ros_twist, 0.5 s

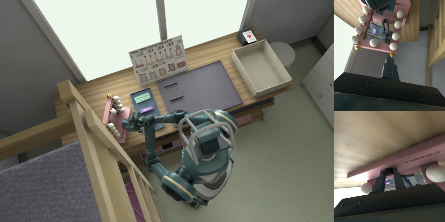R 677 38 38, 67 18 -72, -26 97 0, 23. L 550 79 345, 76 29 -58, -36 93 -1, 0. Base. Camera -75 349 1800, 28 -30 -91, -81 -59 -6

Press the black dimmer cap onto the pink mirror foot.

right_twist: {linear: {x: -0.005, y: -0.006, z: -0.013}, angular: {x: 0.00, y: 0.01, z: 0.01}}
right_gripper: {position: 0.039}
left_twist: {linear: {x: 0.000, y: 0.000, z: 0.000}, angular: {x: 0.00, y: 0.00, z: 0.00}}
left_gripper: {position: 0.000}
cmd_vel: {linear: {x: 0.000, y: 0.000}, angular: {z: 0.000}}
